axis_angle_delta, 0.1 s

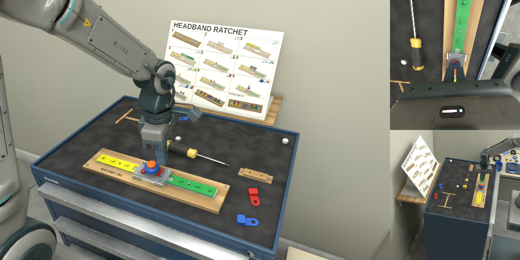R 412 -63 79, 1 0 -100, -97 -24 -1, 5. Base. Camera -40 -368 538, 74 35 -57, 43 -90 0

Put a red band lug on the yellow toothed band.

position: 1.5 -5.9 0.1; rotation: -0.08 0.03 1.00 3.1; gripper: 0.7
base: 0.0 0.0 0.0
